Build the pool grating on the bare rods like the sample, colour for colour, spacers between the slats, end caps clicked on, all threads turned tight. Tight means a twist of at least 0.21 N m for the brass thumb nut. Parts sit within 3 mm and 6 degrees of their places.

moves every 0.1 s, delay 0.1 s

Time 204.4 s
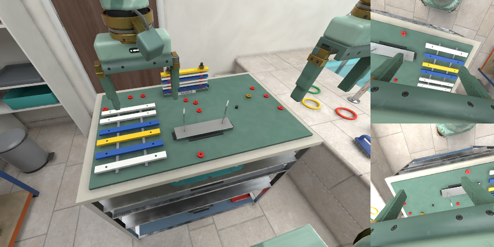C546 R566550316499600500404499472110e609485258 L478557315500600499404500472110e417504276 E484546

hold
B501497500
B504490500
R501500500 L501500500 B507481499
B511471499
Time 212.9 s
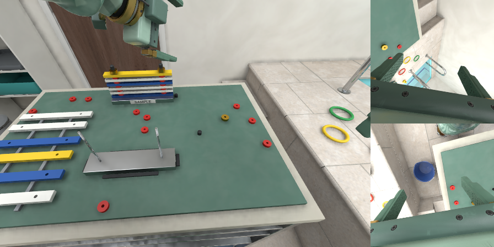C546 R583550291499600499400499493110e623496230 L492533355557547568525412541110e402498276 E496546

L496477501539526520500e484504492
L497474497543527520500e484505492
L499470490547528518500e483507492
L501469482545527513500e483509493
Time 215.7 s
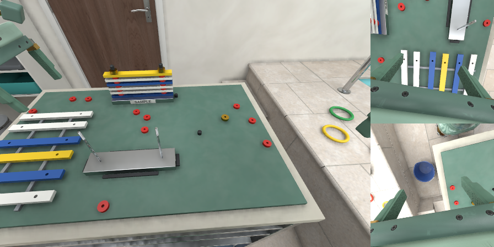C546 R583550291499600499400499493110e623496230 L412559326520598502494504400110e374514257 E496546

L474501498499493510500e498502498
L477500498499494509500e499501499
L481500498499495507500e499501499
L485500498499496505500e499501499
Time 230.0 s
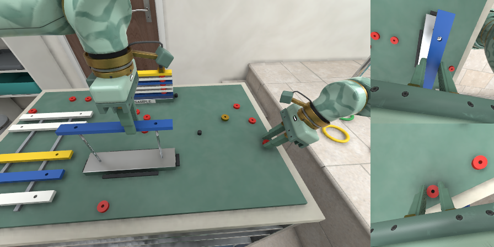C546 R561604324454588509519500598024e629535264 L469569307500600493508493401024e401514285 E496546

L500509500
L500511501
L500511501
L500510501
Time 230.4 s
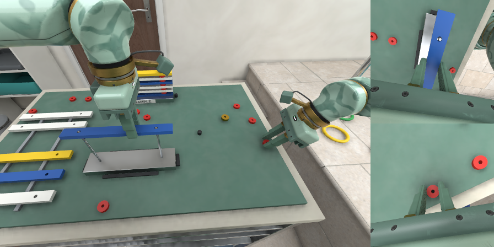C546 R561604324454588509519500598024e629535264 L469572307500600493508493401024e401516286 E496546

R500500500 L500508501
L500505501
L499504501
L498503501
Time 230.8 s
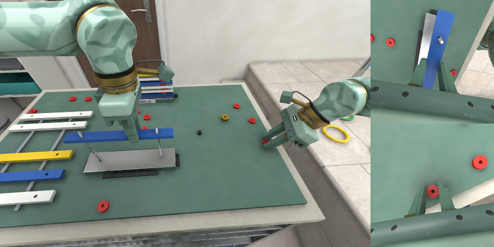C546 R561604324454588509519500598024e629535264 L469576307500600493508493401024e401518286 E496546

hold
hold
L500510501502500500500
L500522501503500500500
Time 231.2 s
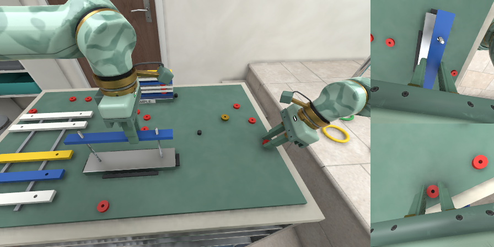C546 R561604324454588509519500598024e629535265 L469577307501600493508493401024e400520286 E496546

L500531501504500500500
L501536500504500500500
L501536500503500500500
L500533500
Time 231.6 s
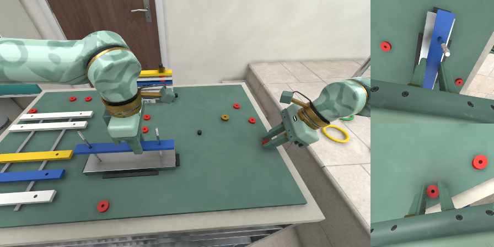C546 R561604324454588509519500598024e629535264 L469589307500600499508499400024e400525288 E496546

L500523500
L500514500
L500506500
hold
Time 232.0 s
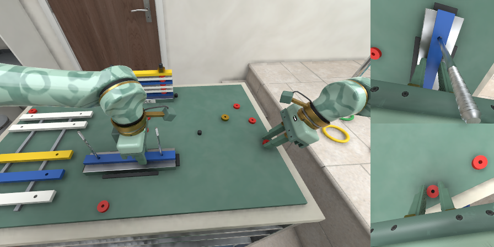C546 R561604324454588509519500598024e629535264 L469601307500600499508499400024e400532289 E496546

hold
R500494500 L500501500500500500514
R498488499 L500500500
R489482497 L500495500
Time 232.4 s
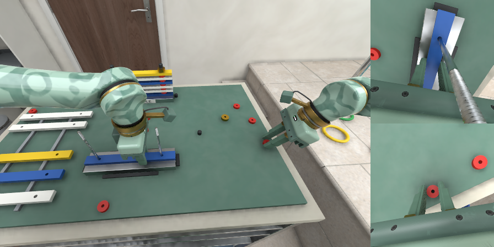C546 R561603324454588509519500598024e629535264 L469601307500600499508499400031e400532289 E496546

R477477495500500499500 L499486499
R466476492 L497474500501499500500
R458478490500500499500e486482520 L493467502501497500506e498490496
R455479489499500499500 L480473509503492498500e481487485
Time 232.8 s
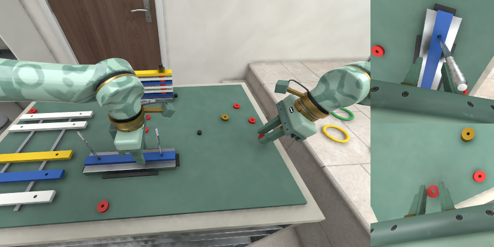C546 R549593322455589509519500598024e625529270 L468593308500600500509500400044e398527287 E496546

R455479489499500499500 L464485517505487496500
R454478489500500499500 L457490520505484495500
R455479489500500499500 L456492520505483495500
R456479490500500499500 L457493521506483495500
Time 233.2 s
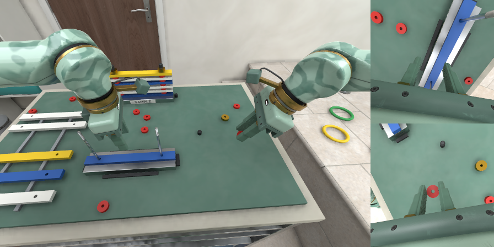C546 R532585318457590508519500598024e618522278 L456587314505600506526505403044e388526279 E496546

R456479490500500499500 L457494521506484495500
R455479489500499499500 L457495521506484495500
R455478490499500499500 L456495521506484496500
R456478490499500499500 L456496521506483496500
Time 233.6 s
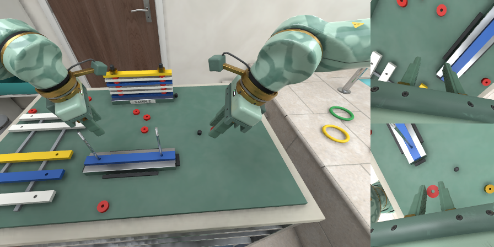C546 R512576313459591508519500598024e603513289 L436584323510598517550510414044e376529267 E496546

R457479490500500499500e459479512 L456497520505483495500
R461482491e462481508 L456498520506484495500
R467485492500500499500 L456498521506484496500
R478492495 L456499521506483496500
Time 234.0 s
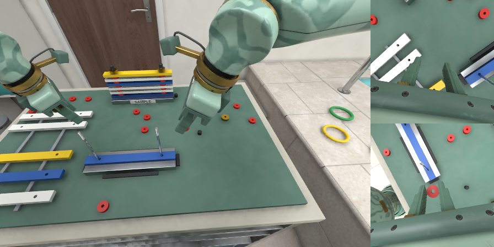C546 R493567309461592507519500598024e586504294 L417583332511596527570512430044e369533257 E496546

R488499498 L456500521506483495500
R496501499 L456500521506484495500
L456501521506484496500
L456503521506483496500
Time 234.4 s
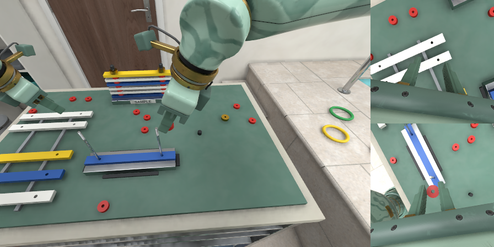C546 R487565307462592507519500598024e579502295 L397583342510592538586511451044e367536252 E496546

L456504521506483495500
L456506521506484495500
L456507521506484496500e502504504
L457508521506483496500e504503509
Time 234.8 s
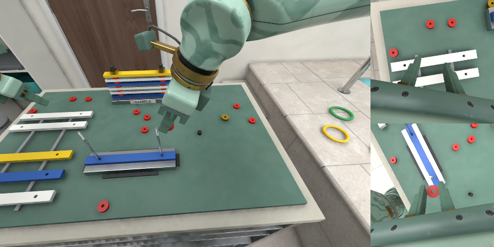C546 R487565307462592507519500598024e579502295 L377586351506588547597507475044e367539252 E496546

L457508520506483496500
L460510519506485496500
L466512516505487496500
L479513511503492498500
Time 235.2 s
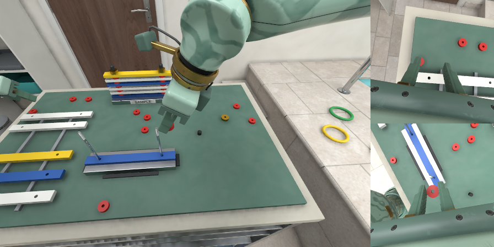C546 R487565308462592507519500598024e579502296 L358590359499584555600502499044e369541257 E496546

L493511505502496500500
L499506501
hold
L501500500
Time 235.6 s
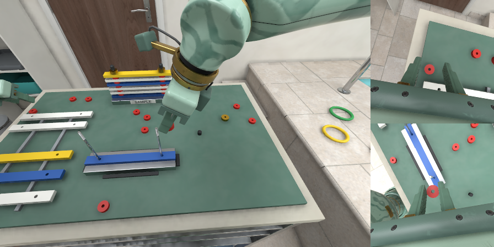C546 R487565308462592507519500598024e579502296 L352595362495582557600500508044e370544260 E496546

hold
hold
hold
R495500500 L501504499
R489500501 L501510499
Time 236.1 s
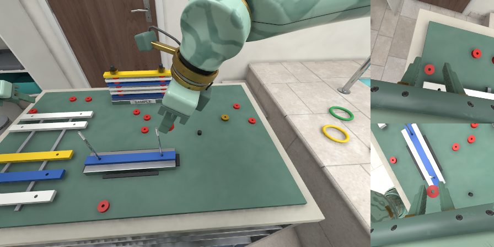C546 R486565308462592507519500598024e579502296 L352595362495582557600500508044e370544260 E496546

R486500502 L500514499
R487500503 L500517499
R490501502 L500515499
R493502501 L501512499
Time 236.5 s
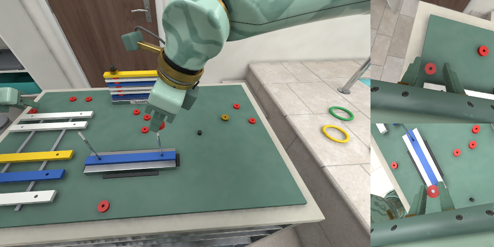C546 R481566309462592507519500598024e574502297 L352602362495582557600500508044e370546260 E496546

R496502500 L501507499
R499503500 L501504500500501499474
R500504499 L500501500
R500506499 L500500500500500500500
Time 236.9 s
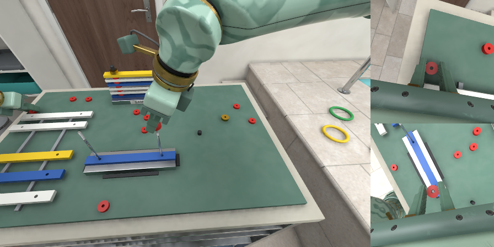C546 R479567309462592507519500598024e572503298 L352605362496582557600499507024e371548260 E496546

R500509499
R500511500
R500511500
R500510499
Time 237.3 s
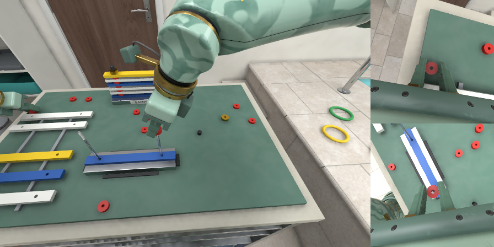C546 R479572309462592507519500598023e571505299 L352605362496582557600500507024e371548261 E496546

R500509499
R500509500
R500514500501500502500
R501519499501500504500
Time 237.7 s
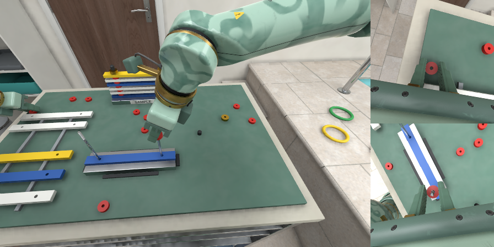C546 R479577309461592508519500598023e571508300 L352605362496582557600500507024e371548261 E496546

R501526499501500505500
R501532499501500505500
R501532499501500504500
R501528499500500502500
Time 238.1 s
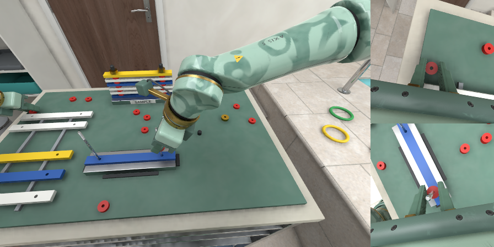C546 R479589309455589509519500598023e572514303 L352605362496582557600500507024e371548261 E496546

R501521499e498510504
R501513499e498504502
R501505499e500502501
Re498500500
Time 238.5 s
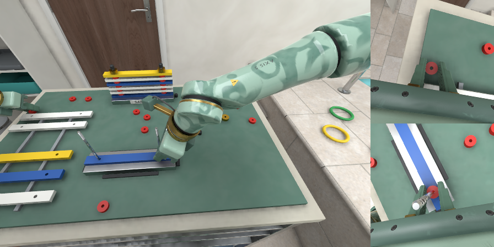C546 R479596309454588509519500598023e572519304 L352605362496582557600500507024e371548260 E496546

hold
hold
hold
hold
R501500499500500500518 L501493499
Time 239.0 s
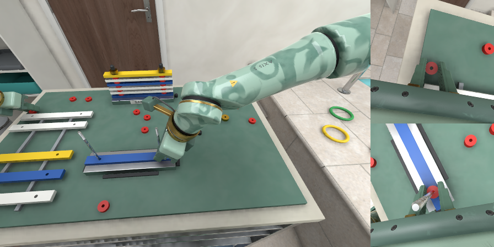C546 R479597309454588509519500598023e572519305 L352605362496582557600500507024e371548261 E496546

R501499499 L503486497500501500500
R504494499 L512481492500506501500
R508487498 L523480485499512501500
R517480496 L530481480499516500500
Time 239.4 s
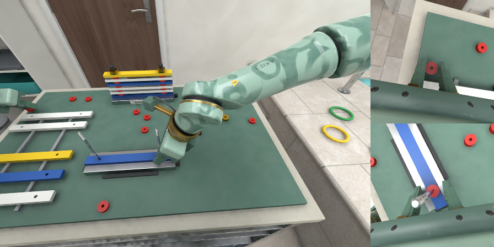C546 R480596309454588509519500598041e572519304 L354600360498582557600500504024e369546258 E496546

R523472495500500500503 L534483477499518500500
R517460496 L536484476499519501500
R506451499 L536485476499520500500
R499448503 L535486476499520500500
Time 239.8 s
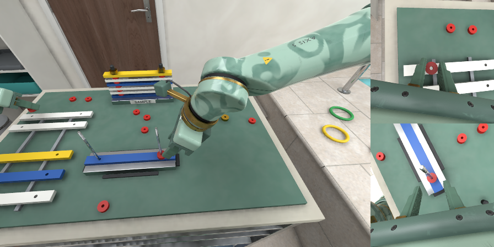C546 R488581307453588509519500598044e583510298 L370592350513583555597502475024e364542246 E496546

R494449508 L535486476499519500500
R488457520 L536485476499519500500
R481467532 L536484476499520501500
R476482541e470497507 L535485476498520501500
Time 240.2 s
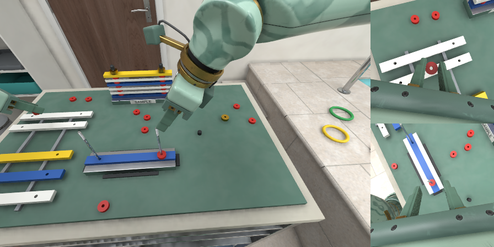C546 R485562312454588509519500598044e582504296 L384586341525583549587502452024e363541242 E496546

R474493545501500500500e465503510 L535486475498519500500
R473498546 L535486475499519500500
R473500547 L535485475499520501500e499493497
R473504547501501500500 L535484475499520501500
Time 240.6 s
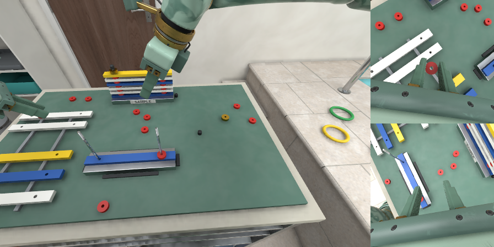C546 R474557330454588508518501598044e567505300 L399580331537585539570502429024e362540239 E496546

R474510545 L535485475498519500500
R478524537 L535485474498519500500
R484538528 L534485474499520501500
R492548517 L535484474499520501500
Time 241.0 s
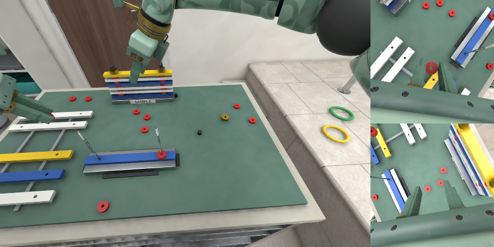C546 R463562348454588507518501598044e549514303 L414573320545586525547501412024e362537239 E496546

R498552507 L534485475499519500500
R500551501 L533486475498519500500
R500544500 L530487477499517500500
R501531500 L521493484499512500500
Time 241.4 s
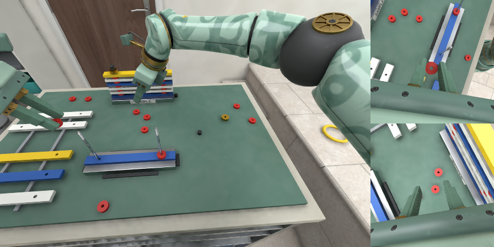C546 R460583353454588508519500598044e545527306 L428567309549586510520500402024e363535243 E496546

R501518499 L512499490499507500500
R500508499 L506501495
R500502500 L502500498500501500500
hold
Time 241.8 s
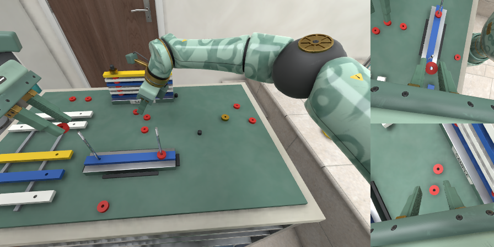C546 R461593353454588509519500598044e545533307 L435565304550587503508500400024e364534246 E496546

hold
hold
R500505499 L505500500
R500511499 L510500501
R500515499 L513500501
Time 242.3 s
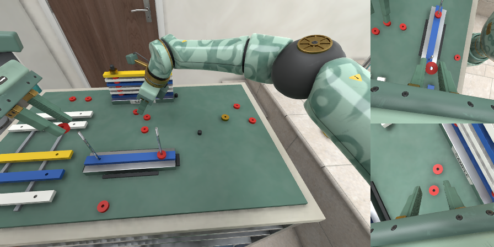C546 R461594353454588509519500598044e545533307 L436565305550587503507500400024e365534247 E496546

R500517499 L513501501
R500516499500499500500 L510502500
R500513499 L507502500
R500508499 L503502500
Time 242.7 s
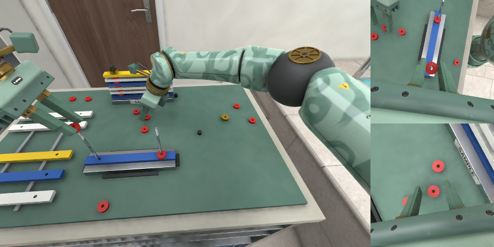C546 R461602353454588508518500598044e544538307 L441566305550587503507500400024e366534251 E496546

R501504499500500500474 L501503499
R500501500 L500505499
R500500500 L500507500
L501509500
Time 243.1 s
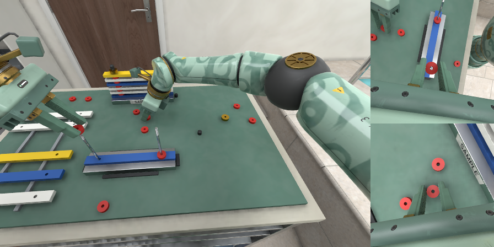C546 R461604353454588508518500598023e544539307 L441568305550587503507500400024e366535251 E496546

L501511499e500500499
L501511500
L501509500
L500509499
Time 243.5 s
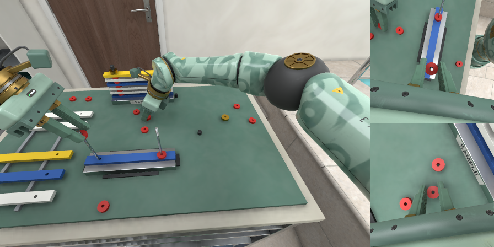C546 R461604353454588508518500598022e544539307 L442573305550587503507500400024e366536250 E496546

L500510500
L500514500500500499500
L499522500500500497500
L499529500500500495500
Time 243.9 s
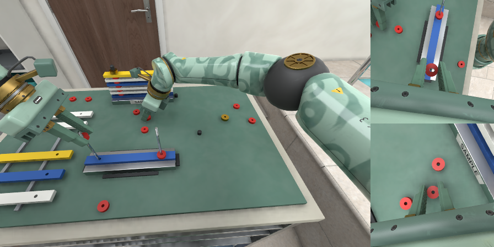C546 R461604353454588508518500598022e544539308 L442578305551586504507500400023e365538249 E496546

L499533500501500494500
L498533500501500496500
L499529500
L500521501
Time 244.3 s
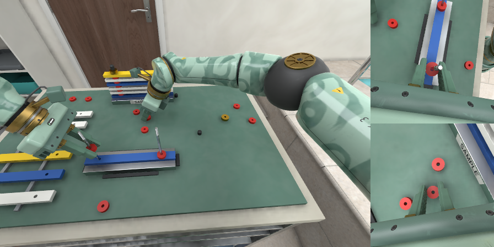C546 R461604353454588508518500598022e544539307 L441590305557582504507500400023e364543247 E496546

L500512500
L500505500
hold
L500500500500500499500
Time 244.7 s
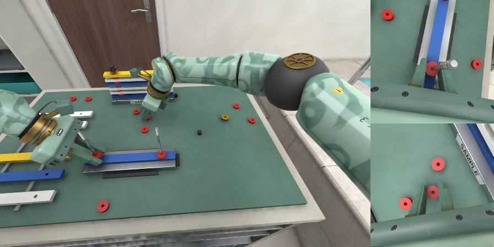C546 R461604353454588508518500598022e544539307 L441597305557582504507500400023e364545247 E496546

hold
hold
L500499500500500501518
hold
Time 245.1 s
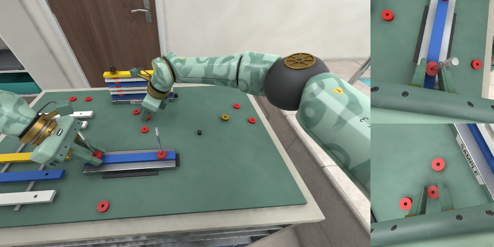C546 R461604353454588508518500598022e544539307 L441597305557582504507500400023e364545247 E496546

L500500500500500500500
hold
L500499499
L497494499
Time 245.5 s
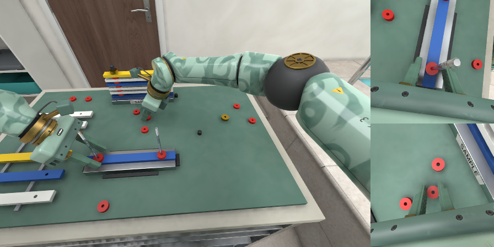C546 R461604353454588508518500598022e544539307 L441597305557582504507500400041e364545247 E496546

L492489500
L480485503500500501500
L468484508500500504500
L464490522500500509500
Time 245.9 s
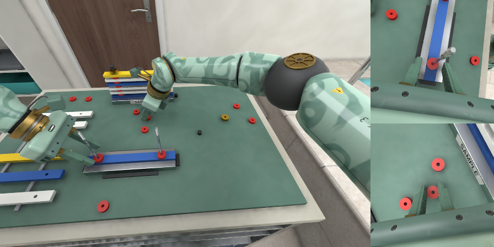C546 R461604353454588508518500598022e544539307 L437593306557582504507500400041e364543244 E496546

L465496536499500513500e508490524
L466499542498500515500
L465499544499500517500
L465499543500499517500
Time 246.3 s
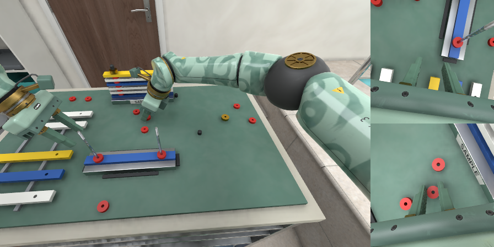C546 R461604353454588508518500598022e544539307 L419590321540592502507499400041e368538256 E496546

L465498543499499517500
L465498544499500517500
L465498543500500516500
L467499540500500515500
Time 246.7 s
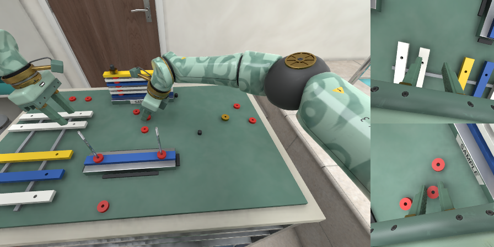C546 R461604353454588508518500598022e544539307 L405590338520598500507499400041e375534267 E496546

L472502535500500514500
L483506522500500510500
L493510510
L497508503501500502500
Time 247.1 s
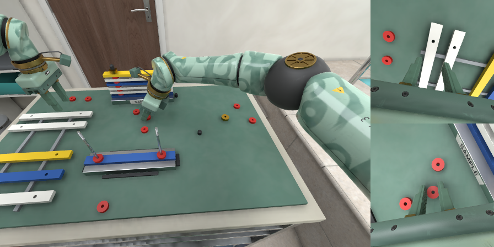C546 R461604352454588508518500598022e544539307 L394591352502600499507499400041e387532279 E496546

hold
hold
hold
L497504499
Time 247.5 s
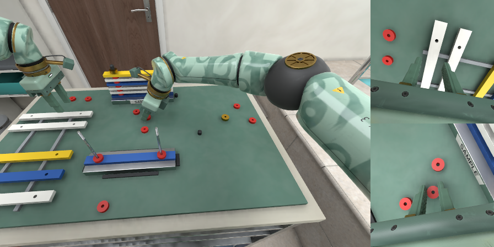C546 R461604353454588508518500598022e544539307 L393593353500600500507500400041e387533280 E496546

L495510499
L494515499
L494517499
L496516499
